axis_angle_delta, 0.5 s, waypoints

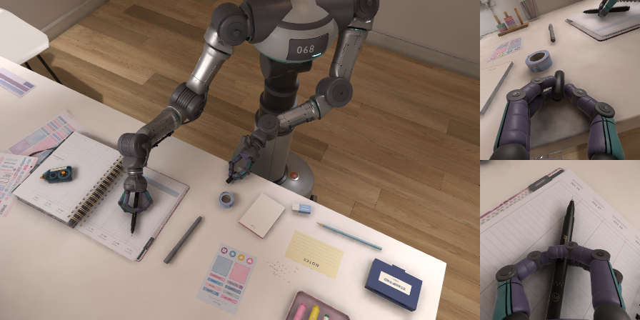R 345 -519 10, 72 -20 -67, 1 -95 30, 0, tips 0 -8 84, 8 -5 80, -8 10 86. L 298 -250 10, 60 -77 -24, -79 -51 -33, 6, tips 0 9 95, 8 -9 96, -8 -7 96. Camera 809 -414 825, -55 19 -81, 29 96 3

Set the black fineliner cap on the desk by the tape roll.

right position: 0.1 0.0 -0.1; gripper: 3.8; thumb: 0.0 -2.2 -0.1; index: 0.0 2.3 0.4; middle: 0.0 1.2 -0.2
left position: 0.0 0.0 0.0; gripper: 3.6; thumb: 0.0 1.8 0.0; index: 0.0 -1.1 0.0; middle: 0.0 -1.3 0.0
